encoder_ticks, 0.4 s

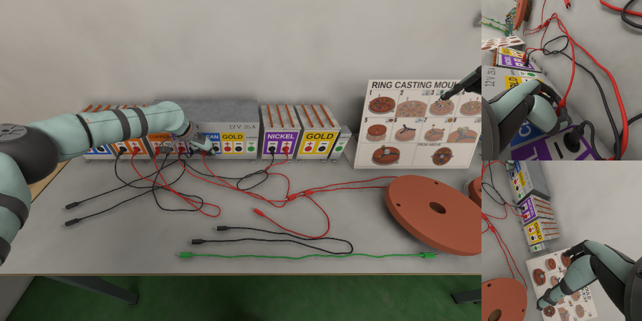R joints 112 111 -74 111 122 -86 28, 470 -410 343, 11 -27 -96, 93 36 0, 61, tips 13 -11 103, 13 89 104, 5 37 63. L joints 96 45 -95 63 133 -50 -61, 667 135 46, 37 19 -91, 2 98 21, 0, tips 16 -33 88, 16 -51 90, 6 -37 54. Torso joints 188. Base. Head 0 34. Camera 183 -1 508, 70 0 -72, 0 -100 0
3322,3305,1209,3315,3434,1066,2362,61,13,-11,103,13,89,104,5,37,63,3142,2556,966,2766,3560,1476,1359,0,16,-33,88,16,-51,90,6,-37,54,188,0,0,2048,2048,2439

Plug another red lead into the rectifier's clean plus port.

3320,3300,1206,3309,3432,1068,2360,60,13,-10,103,13,89,104,5,36,63,3128,2520,988,2690,3583,1443,1329,0,20,-58,69,22,-26,70,6,-37,52,188,0,0,2048,2049,2439
